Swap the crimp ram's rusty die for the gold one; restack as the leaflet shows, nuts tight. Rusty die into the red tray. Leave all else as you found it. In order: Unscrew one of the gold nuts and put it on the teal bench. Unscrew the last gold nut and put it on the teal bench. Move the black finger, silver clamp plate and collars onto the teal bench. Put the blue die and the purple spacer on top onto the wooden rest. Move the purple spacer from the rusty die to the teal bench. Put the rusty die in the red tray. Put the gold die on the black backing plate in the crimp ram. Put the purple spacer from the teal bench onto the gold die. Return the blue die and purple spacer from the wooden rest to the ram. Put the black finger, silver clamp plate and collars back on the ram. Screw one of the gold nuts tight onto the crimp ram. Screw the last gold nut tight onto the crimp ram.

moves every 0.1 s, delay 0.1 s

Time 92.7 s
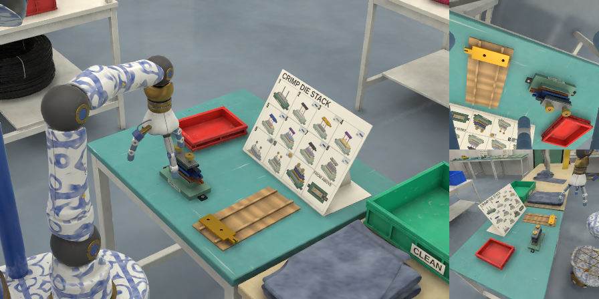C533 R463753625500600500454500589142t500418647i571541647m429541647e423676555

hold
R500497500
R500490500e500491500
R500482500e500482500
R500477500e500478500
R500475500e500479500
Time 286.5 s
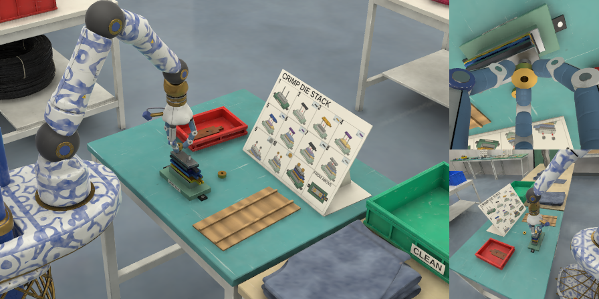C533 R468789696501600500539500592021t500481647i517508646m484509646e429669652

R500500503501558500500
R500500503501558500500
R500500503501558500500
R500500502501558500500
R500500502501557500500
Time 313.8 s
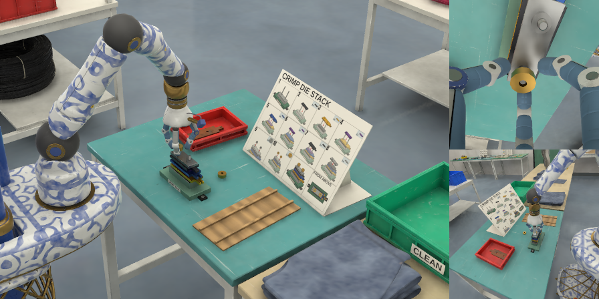C533 R468790695501600500411501454034t500475646i522512646m478513647e441673640

hold
hold
R500500500500501500500t500502500i498499500m503498499
R500500500500502500500t500508500i493496500m508495499
R500500500500504500500t500507500i495497500m505497499
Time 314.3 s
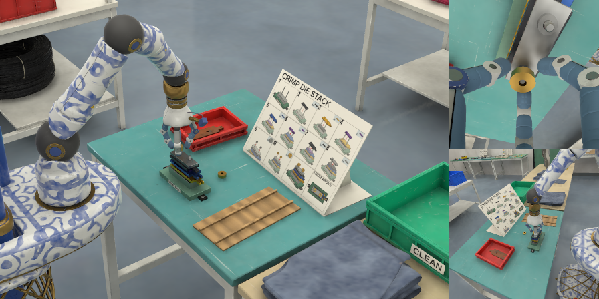C533 R468790695501600500413501451032t500476646i521512646m479512647e442673640

R500500499500505500500t500504498i494497497m507496497
R501500499500508500500t500509495i487493492m516490491
R501500499500515500500t500513492i483490489m521487487
R501499500501530500500t500514492i483490489m523486485
R501499500501546500500t500516492i481490488m524484484
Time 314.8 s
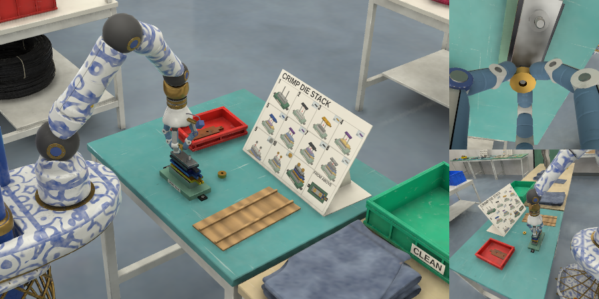C533 R468791695500600500405500469020t500482644i514507643m482512646e441673641

R501498500501555500500t500516492i479491487m525482483
R501498500500558500500m524482483
R501498500500559500500m523481483
R502498500501559499500i478492486
R502498500501559499500
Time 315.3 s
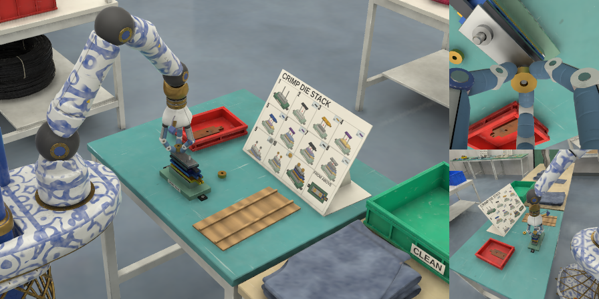C533 R467791695500600500425500566019t500483644i515506643m484513645e436671646

R502498500501559500500
R503498500501559500500
R503498500501559500500i477492486m522480483
R503498499501560500500
R503498499500559500500
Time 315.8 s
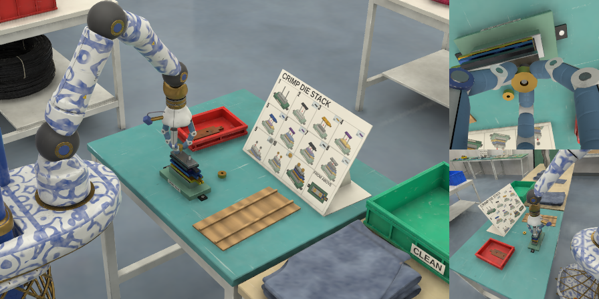C533 R467791696500600500524500597019t500483644i515507644m484512645e430669652

R503498499500559500500i475493485m521479483
R503498498501559500500
R502498498501560499500
R502498497500558500500
R502498497500552500500t500516491i475495485m520479484
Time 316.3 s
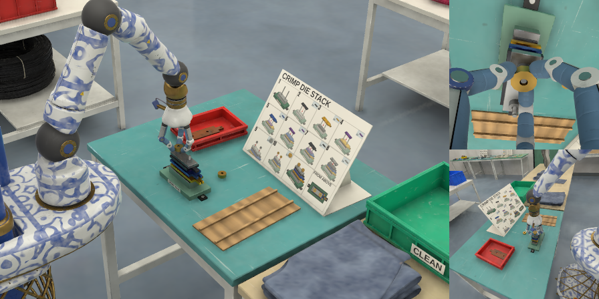C533 R467791696500600500597499522019t500482645i516506644m485512645e426669657

R501498497500546500500
R500498497500544500500i473497485m518479484
R500498498500543500500
R500498498500543500500
R500498498500541500500i472499485m517478485
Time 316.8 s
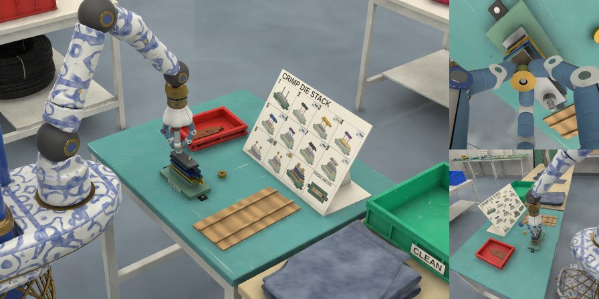C533 R468791696500600500582500442019t500482645i516504643m486512645e423669661

R500498498500531499500
R500498498500521499500t501516491i471501485m516476484
R499498498500517500500
R500499499500495500500t501517491i471502485m516475484
hold
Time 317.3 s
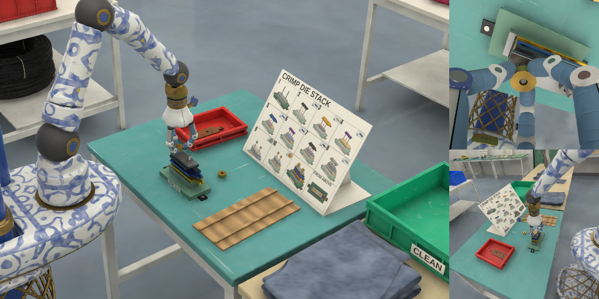C533 R468791696501600500551500414019t500482644i516504643m486512645e420670663

R499499499t501516491i471502485m516474484
hold
hold
R499494499t501510495i482498491m514486491
R499488499500500500500t500502499i497500499m502497499
R501478499500494500500t500499500i500501500m499500500
